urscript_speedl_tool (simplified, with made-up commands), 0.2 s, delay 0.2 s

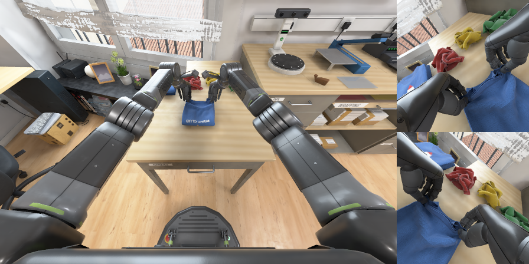R 73 506 593, -14 97 -19, -17 17 97, 0, tips 16 44 122, 21 57 125, 4 55 124, -12 53 122, -27 55 109. L -56 506 597, 15 97 -20, -17 -17 -97, 0, tips 16 -43 122, 20 -59 125, 4 -58 124, -12 -55 122, -28 -57 109. Base. Head 0 49. Camera 1324, 0 81 59, 100 0 0

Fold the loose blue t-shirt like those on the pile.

right: speedl(in_tool([0.004, 0.005, -0.007, -0.07, -0.01, -0.02]), a=5)
right: rq_move(255)
right: set_thumb([-0.005, -0.036, 0.013])
right: set_index([-0.001, 0.018, 0.008])
right: set_middle([0.000, 0.016, 0.003])
right: set_ring([0.000, 0.015, 0.000])
right: set_little([-0.005, 0.018, 0.000])
left: speedl(in_tool([-0.002, -0.005, -0.010, 0.06, -0.01, 0.03]), a=5)
left: rq_move(255)
left: set_thumb([-0.005, 0.041, 0.014])
left: set_index([0.002, -0.024, 0.009])
left: set_middle([-0.001, -0.012, 0.006])
left: set_ring([0.000, -0.012, 0.000])
left: set_little([0.000, -0.015, 0.000])
set_base([0.000, 0.000, 0.00])
set_head([0.00, 0.00])
